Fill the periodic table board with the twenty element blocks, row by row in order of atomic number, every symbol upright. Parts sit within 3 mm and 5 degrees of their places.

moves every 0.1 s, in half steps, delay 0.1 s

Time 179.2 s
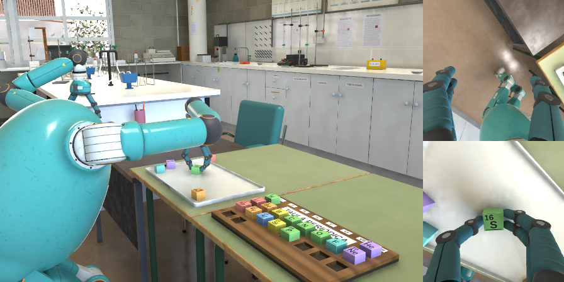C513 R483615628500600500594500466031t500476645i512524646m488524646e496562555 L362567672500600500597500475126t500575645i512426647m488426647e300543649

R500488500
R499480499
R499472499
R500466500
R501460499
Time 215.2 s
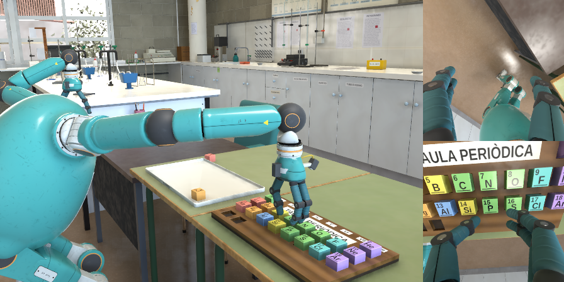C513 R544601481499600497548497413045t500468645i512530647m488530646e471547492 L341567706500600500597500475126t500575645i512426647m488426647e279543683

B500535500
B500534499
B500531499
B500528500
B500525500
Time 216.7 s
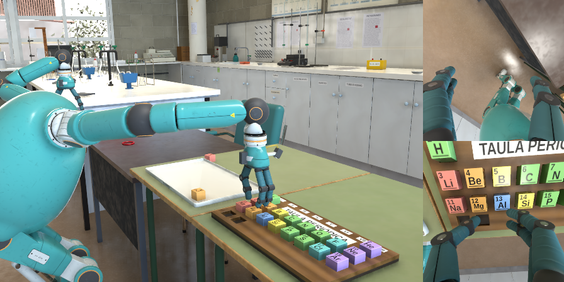C513 R528601507499600497548497412045t500468645i512530647m488530646e454547518 L325567732500600500597500475126t500575645i512426647m488426647e263543710

R499500504500498500500
R497500511500494500500
R495498531500484500500
R490498554500468500500
R483500584499450499500
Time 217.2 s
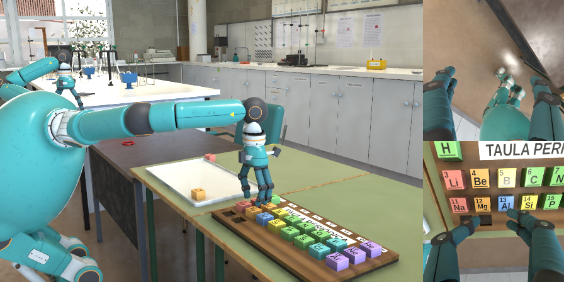C513 R527601512500600497556497417045t500468645i512530647m488530646e452546516 L325567732500600500597500475126t500575645i512426647m488426647e263543710

R479498605499436499500
R475498621500428500500
R472500629499424501500
R473500635499424501500
R474498633500424500500
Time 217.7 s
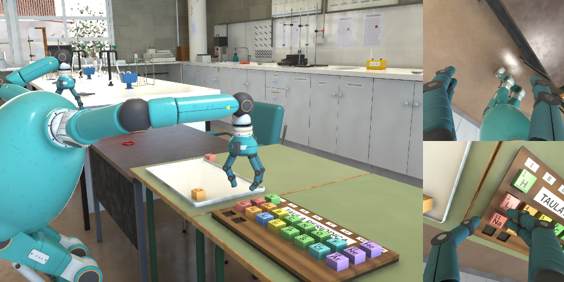C513 R521601539502600496591497460045t500468645i512530647m488530646e450544515 L325567732500600500597500475126t500575645i512426647m488426647e263543710

R473498632500424500500
R473500632499424501500e535514542
R474500633500424503500e540516553
R474500633500424503500e541520559
R474500633499424501500e542520571
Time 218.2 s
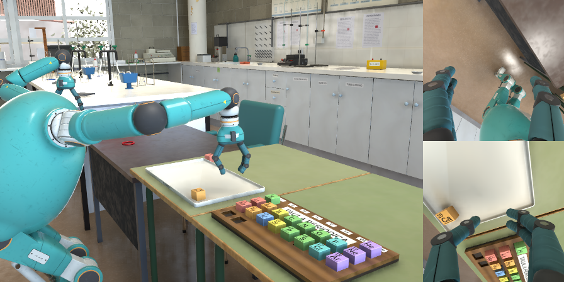C513 R514601575503600497595498530045t500468645i512530647m488530646e459548525 L325567733500600500597500475126t500575645i512426647m488426647e263543710

R473500632499424501500
R473500632500424500500
R474498633500424500500
R474500633500424503500
R474500633500424503500
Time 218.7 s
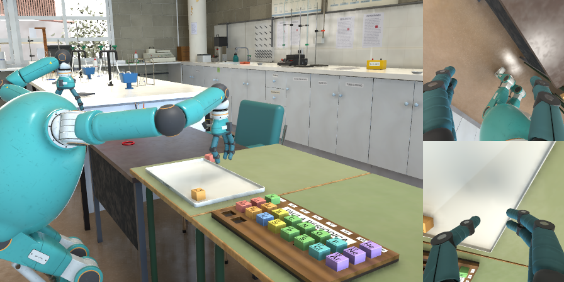C513 R507601611504600499552499586045t500468645i512530647m488530646e470553547 L325567732500600500597500475126t500575645i512426647m488426647e263543710

R473502632499426501500e510504610
R473504632499424501500e502498619
R473508632499424501500
R474514631500424500500
R477518619501428501500
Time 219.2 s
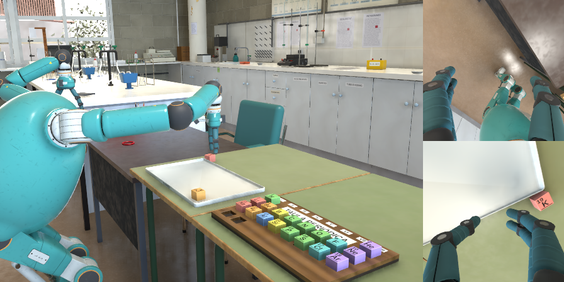C513 R500602647501600499483501599045t500468645i512530647m488530646e472555579 L325567733500600500597500475126t500575645i512426647m488426647e263543710

R478518604501434501500
R484516577500448500500
R490512551500466500500
R496508527500482500500
R499504510
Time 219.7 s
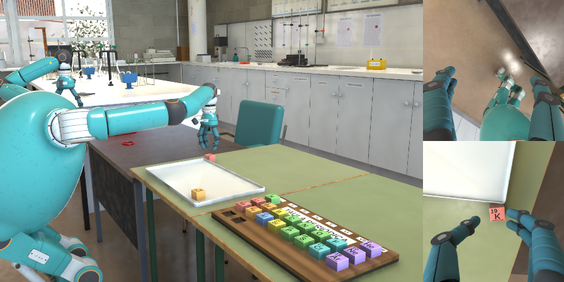C513 R495606672500600500436500577045t500468645i512530647m488530646e464556605 L325567733500600500597500475126t500575645i512426647m488426647e263543710

R500502503
hold
hold
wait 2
R500512500
R501524501
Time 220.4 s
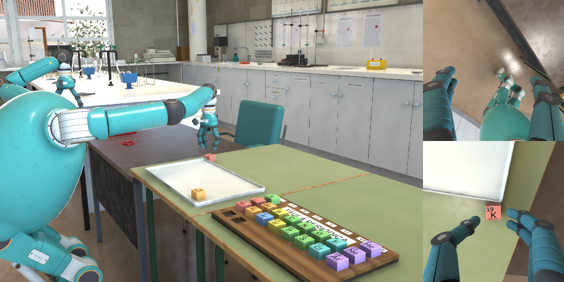C513 R495607673500600500434500575045t500468645i512530647m488530646e463556606 L325567733500600500597500475126t500575645i512426647m488426647e263543710

R501534501
R501538501t500504500i500497500m500497500
R500534500t500503500i500497499m500498500
R500522500i500496500m500497500
R500510500501500499500t500505500i500495500m500496500
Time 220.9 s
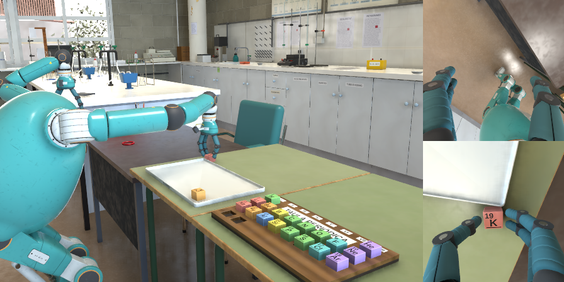C513 R495616673500600500434500575041t500471645i512528647m488529646e464561606 L325567733500600500597500475126t500575645i512426647m488426647e263543710

R500504500i500495500m500496500
Rt500505500i500495500m500496500
Rt500504500i500496500m500496500
Rt500501500i500499500m500501500
Rt500504499i500497499m500498500
hold
Rt500505499i500495499m500496500
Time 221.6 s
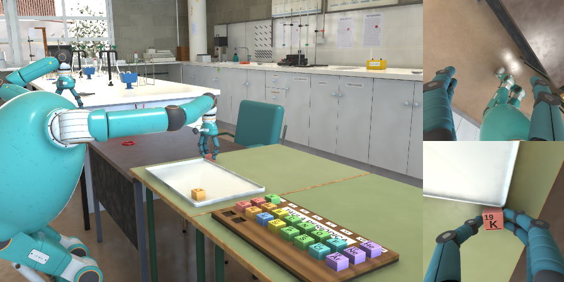C513 R495617673500600500434500575032t500475646i512523647m488524646e464562606 L325567733500600500597500475126t500575645i512426647m488426647e263543710

Rm500497499
hold
R500498500
R500496500
R500488500
R500480500
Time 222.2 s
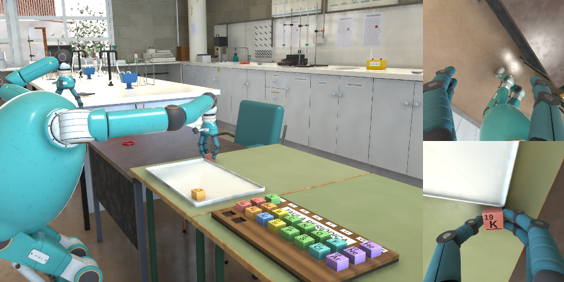C513 R495616673500600500434500575031t500476646i512523647m488524646e464562606 L325567733500600500597500475126t500575645i512426647m488426647e263543710

R500470500e500474503
R500462500e499472501
R500454497
R500454492500502500500
R502456472500514500500
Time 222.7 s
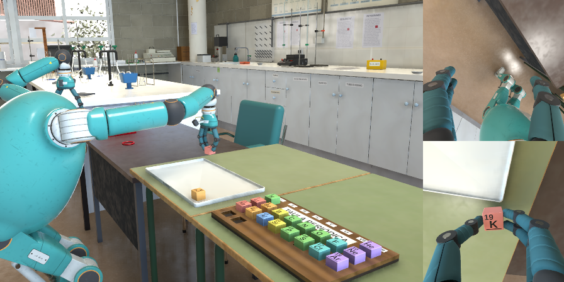C513 R495606673500600500434500575031t500476646i512523647m488524646e464556606 L325567733500600500597500475126t500575645i512426647m488426647e263543710

R506464450500530500500
R510476421499552501500
R511488394500570503500
R515496370501584501500e532502364
R516500357500590500500e520498358
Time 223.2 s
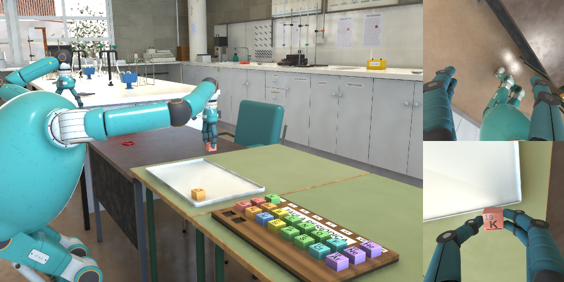C513 R497599653500600500472500596031t500476646i512523647m488524646e470554588 L325568733500600500597500475126t500575645i512426647m488426647e263543710

R514500353499592501500e505496357
R514502353500592503500
R517500353501592501500
R516502351500592503500
R514500353500592503500
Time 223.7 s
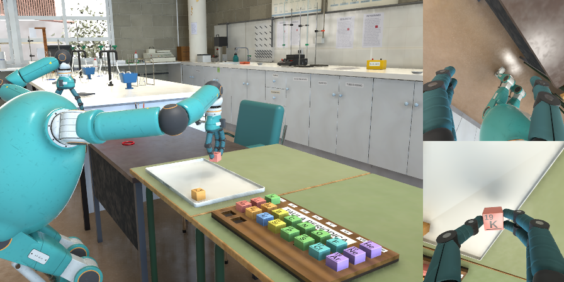C513 R501599613501600500554499584031t500476646i512523647m488524646e470553550 L325567733500600500597500475126t500575645i512426647m488426647e263543710

R516500354499592501500
R516500354499590501500
R516500354501590501500
R516500354501592501500
R514502353499592501500
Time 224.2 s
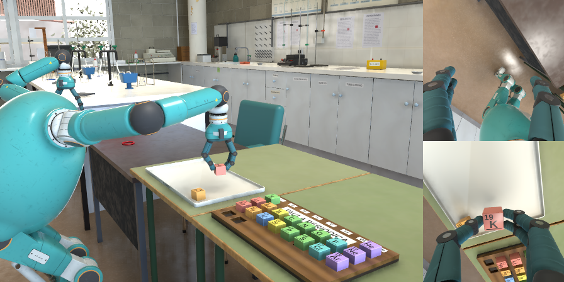C513 R505599573500600501599500514031t500476646i512523647m488524646e456546521 L325567733500600500597500475126t500575645i512426647m488426647e263543710

R516502354499590501500
R516504357500590500500
R513512363500588500500
R513520374500584500500e467484479
R512526398500570500500e480496486
